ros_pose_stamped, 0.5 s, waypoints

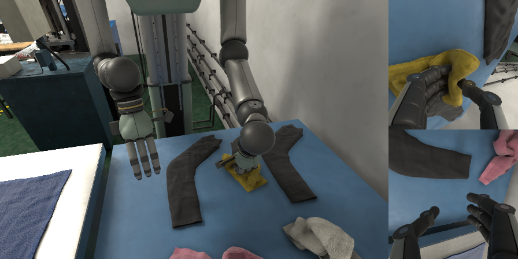R 525 -127 982, 37 6 -93, 92 14 37, 50, tips 0 -35 145, 23 32 146, 0 33 147, -23 33 146. L 476 165 883, -50 13 -85, -86 -20 47, 11, tips 0 14 145, 23 -11 146, 0 -14 147, -23 -13 146. Base. Camera 898 -68 1378, -77 15 -62, 21 98 -2
right_pose: {position: {x: 0.5251, y: -0.1265, z: 0.9816}, orientation: {x: 0.638, y: 0.746, z: 0.145, w: 0.122}}
right_gripper: {position: 0.0496}
right_thumb: {thumb_x: 0.0000, thumb_y: -0.0345, thumb_z: 0.1453}
right_index: {index_x: 0.0230, index_y: 0.0323, index_z: 0.1463}
right_middle: {middle_x: 0.0000, middle_y: 0.0328, middle_z: 0.1466}
right_ring: {ring_x: -0.0230, ring_y: 0.0333, ring_z: 0.1464}
left_pose: {position: {x: 0.4758, y: 0.1652, z: 0.8828}, orientation: {x: 0.736, y: -0.621, z: -0.243, w: 0.117}}
left_gripper: {position: 0.0110}
left_thumb: {thumb_x: 0.0000, thumb_y: 0.0143, thumb_z: 0.1446}
left_index: {index_x: 0.0230, index_y: -0.0114, index_z: 0.1457}
left_middle: {middle_x: 0.0000, middle_y: -0.0145, middle_z: 0.1467}
left_ring: {ring_x: -0.0230, ring_y: -0.0126, ring_z: 0.1459}
base: {forward: 0.0000, left: 0.0000, turn_left: 0.000}

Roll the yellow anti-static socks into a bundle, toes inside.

right_pose: {position: {x: 0.5251, y: -0.1266, z: 0.9814}, orientation: {x: 0.638, y: 0.746, z: 0.145, w: 0.121}}
right_gripper: {position: 0.0500}
right_thumb: {thumb_x: 0.0000, thumb_y: -0.0350, thumb_z: 0.1450}
right_index: {index_x: 0.0230, index_y: 0.0330, index_z: 0.1462}
right_middle: {middle_x: 0.0000, middle_y: 0.0330, middle_z: 0.1464}
right_ring: {ring_x: -0.0230, ring_y: 0.0334, ring_z: 0.1463}
left_pose: {position: {x: 0.4799, y: 0.1670, z: 0.8784}, orientation: {x: 0.732, y: -0.597, z: -0.296, w: 0.142}}
left_gripper: {position: 0.0000}
left_thumb: {thumb_x: 0.0000, thumb_y: 0.0097, thumb_z: 0.1429}
left_index: {index_x: 0.0230, index_y: -0.0098, index_z: 0.1454}
left_middle: {middle_x: 0.0000, middle_y: -0.0094, middle_z: 0.1454}
left_ring: {ring_x: -0.0230, ring_y: -0.0106, ring_z: 0.1459}
base: {forward: 0.0000, left: -0.0001, turn_left: 0.000}
